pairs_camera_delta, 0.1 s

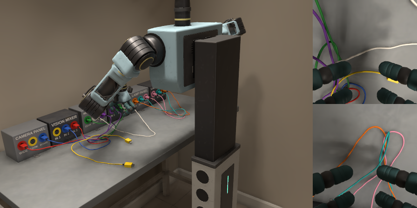R 141 -84 1729, 4 94 33, -43 31 -85, 24, tips 19 -20 109, 19 20 109, -19 20 109, -19 -20 109. L -164 60 1492, 4 94 34, 87 14 -48, 28, tips 19 22 109, 19 -22 109, -19 -23 109, -19 22 109. Base. Camera 641, -4 -94 -33

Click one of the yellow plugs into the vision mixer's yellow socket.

R: position x=+0 y=+0 z=+0 rotation rx=+0.1 ry=+0.0 rz=+0.0 grip=+1 thumb thumb_x=+0 thumb_y=+0 thumb_z=+0 index index_x=+0 index_y=+0 index_z=+0 middle middle_x=+0 middle_y=+0 middle_z=+0 ring ring_x=+0 ring_y=+0 ring_z=+0 | L: position x=+6 y=+13 z=-32 rotation rx=-1.4 ry=-30.1 rz=-10.6 grip=+1 thumb thumb_x=+0 thumb_y=+0 thumb_z=+0 index index_x=+0 index_y=+0 index_z=+0 middle middle_x=+0 middle_y=+0 middle_z=+0 ring ring_x=+0 ring_y=+0 ring_z=+0 | base forward=+0 left=+0 turn_left=+0.0
